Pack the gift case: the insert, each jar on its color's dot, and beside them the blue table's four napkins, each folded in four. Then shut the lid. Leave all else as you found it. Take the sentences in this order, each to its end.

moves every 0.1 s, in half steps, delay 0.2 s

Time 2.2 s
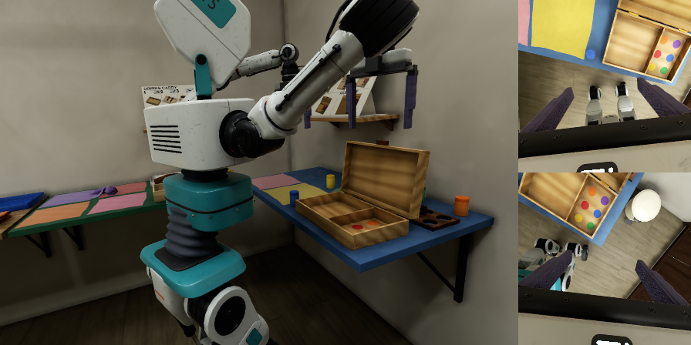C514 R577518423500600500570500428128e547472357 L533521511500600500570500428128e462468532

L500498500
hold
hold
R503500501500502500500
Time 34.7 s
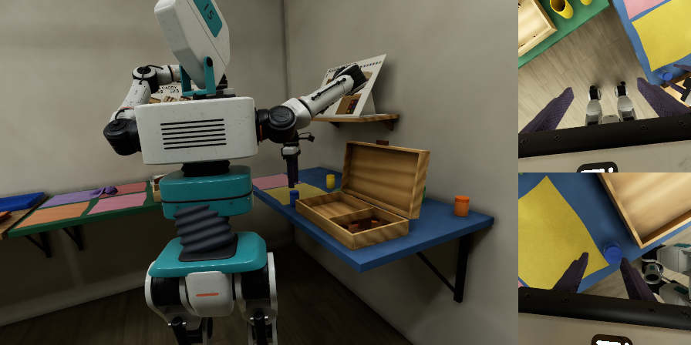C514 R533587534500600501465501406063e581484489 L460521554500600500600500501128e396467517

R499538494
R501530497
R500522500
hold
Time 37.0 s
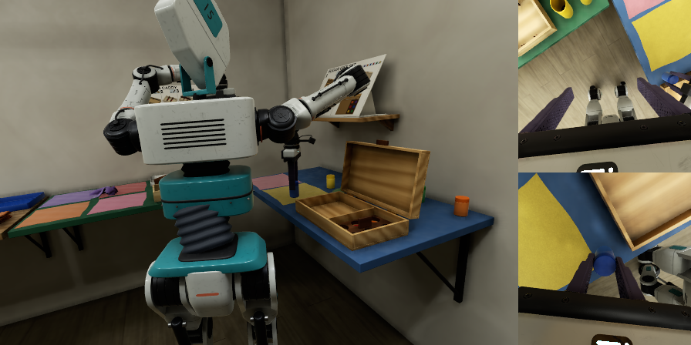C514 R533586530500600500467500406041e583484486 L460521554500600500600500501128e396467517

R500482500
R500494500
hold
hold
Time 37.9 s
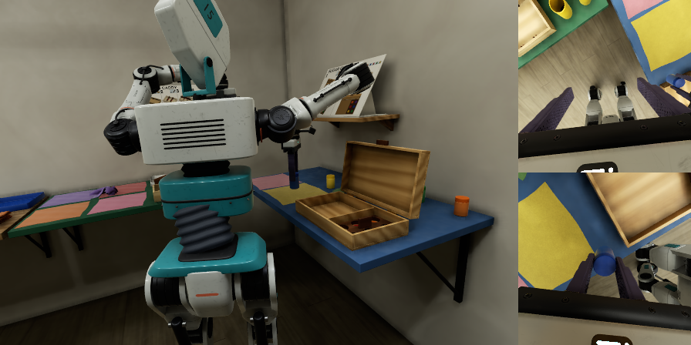C514 R534578529500600500466500406041e584483481 L462521554500600500600500500128e397467518

R502498499 B500500448
L502500499 B500500440
B500500433
R501500497 L502500499 B500500428
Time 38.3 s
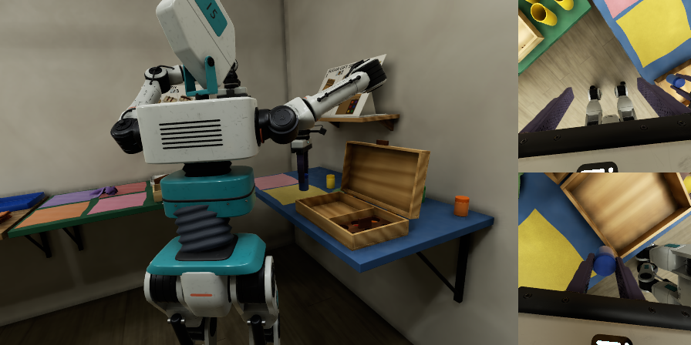C514 R544578519500600500454500411041e588483464 L476522553500600500599500488128e407467525

B500500425
B500500423
B500500422
B500500424
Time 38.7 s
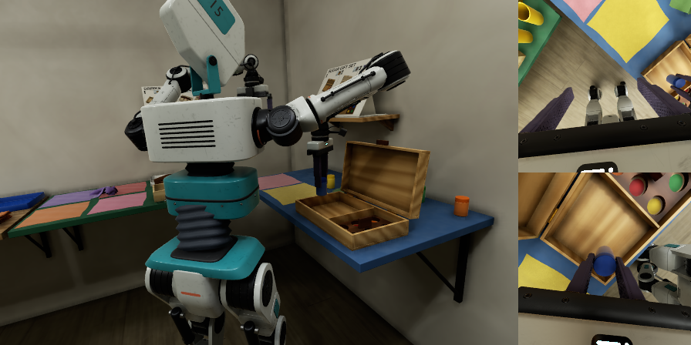C514 R558578498500600500436500423041e590483435 L499522546500600500594500467128e426467534

B500500428
B500500433
B500500439
B500500446
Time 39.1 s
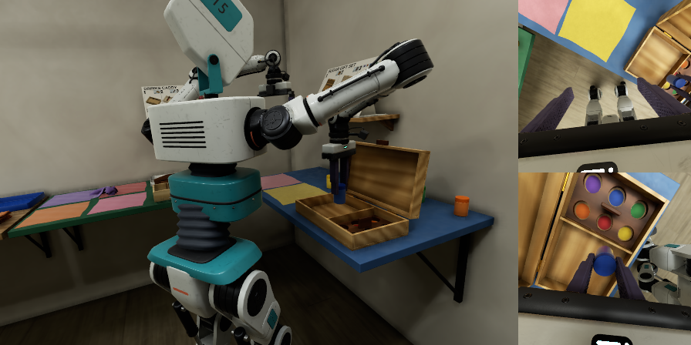C514 R568578473500600500420500440041e584483405 L521522534500600500584500446128e447467539

B500500455
R499500503 B500500465
L499500503 B500500476
B500500488
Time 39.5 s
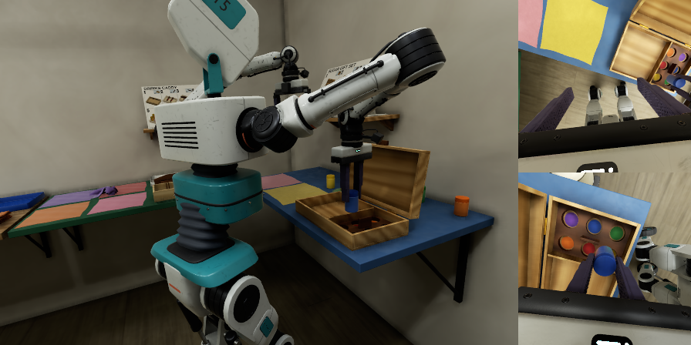C514 R571578454500600500411500454041e576483384 L535522522500600500574500432128e463467539

R501498502 L497500504
hold
hold
hold
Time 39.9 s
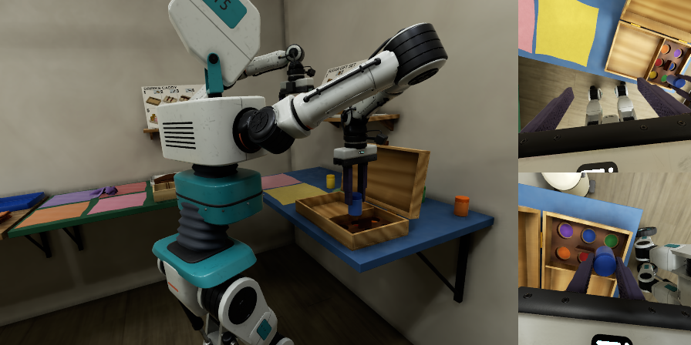C514 R572578449500600500409500458041e573483379 L539522518500600500571500429128e467467539

hold
R509500500500502500500
R518500499
R528502496500504500500
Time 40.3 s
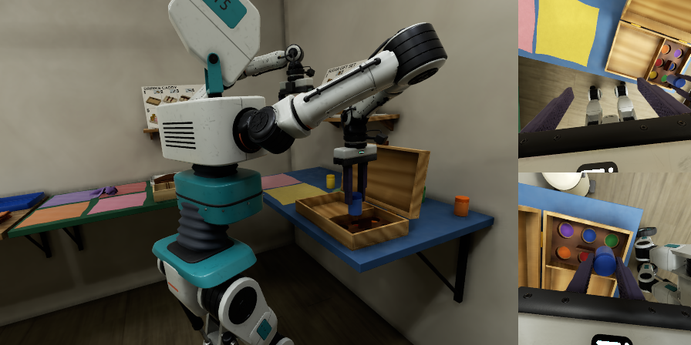C514 R572578450500600500409500458041e573483380 L538521519500600500571500429128e467467539

R536504496500506500500
R545504495500508500500
R548508496499508498500
R535524497499506498500
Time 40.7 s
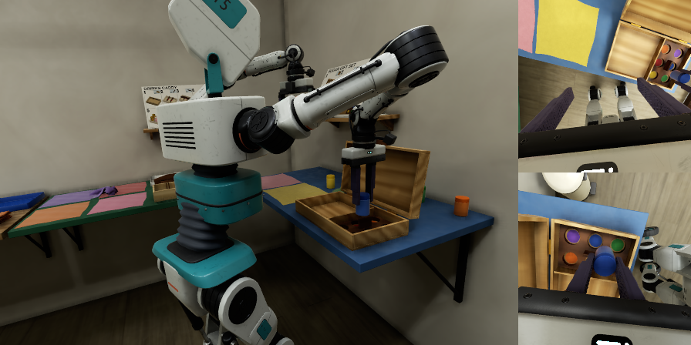C514 R579579449499600500408500462041e573484379 L538521518500600500571500429128e467467539

R520540498
R509542500
R503538501
R500530500
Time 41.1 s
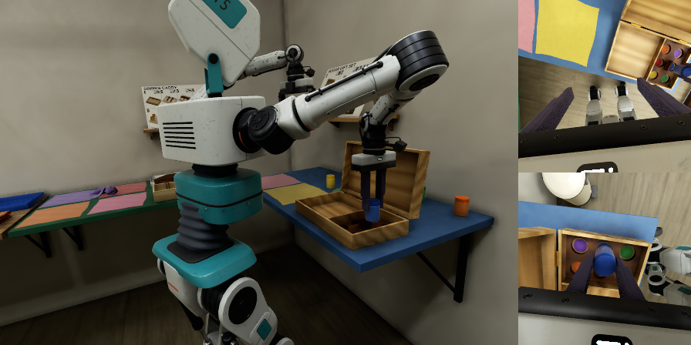C514 R585585448500600499406500465041e575486381 L538522519500600500571500429128e467467539

R499520498
R498510501
hold
R500498500
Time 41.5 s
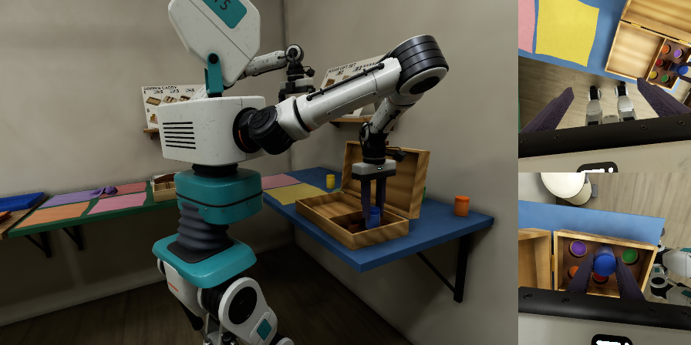C514 R585591448500600500406500465041e576487383 L538522519500600500571500429128e467467539

hold
hold
R500502500
R500504500
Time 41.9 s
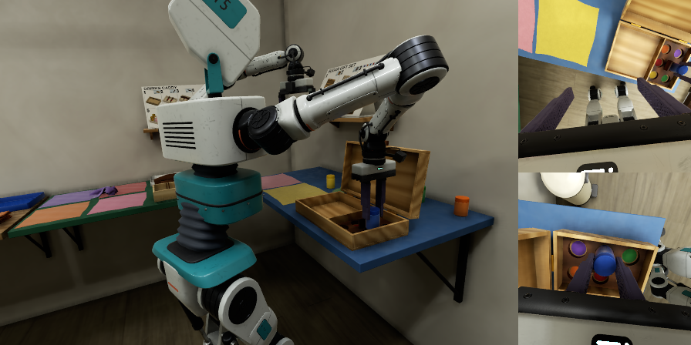C514 R585591448500600500406500465041e576487383 L538521518500600500571500429128e467467539

R500506500500502500500
R500508500
R500510500
R500510500
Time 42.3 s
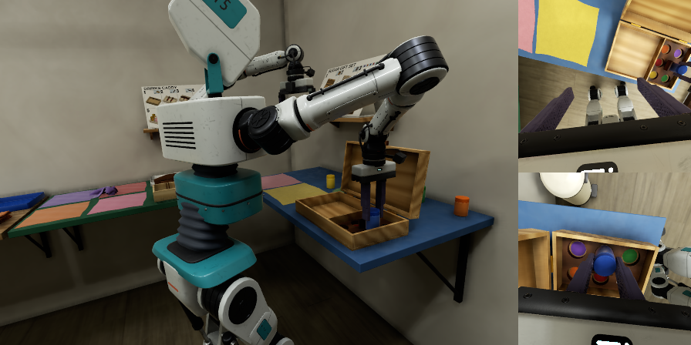C514 R585592448500600500406500466041e577487384 L538522519500600500571500429128e467467539

R500510500
R500510500
R500510500
R500510500
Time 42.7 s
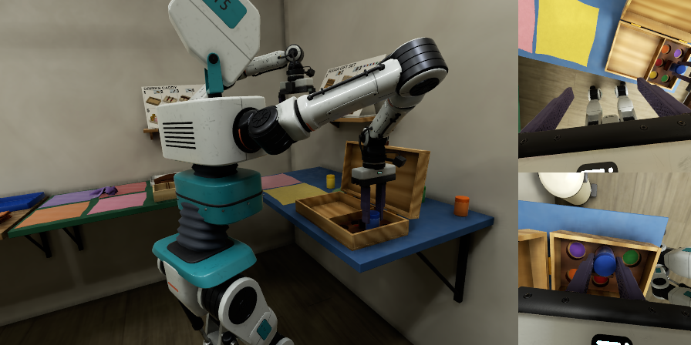C514 R585595448500600500406500466041e577488385 L538522519500600500571500429128e467467539

R500510500
R500506500
R500504500
hold
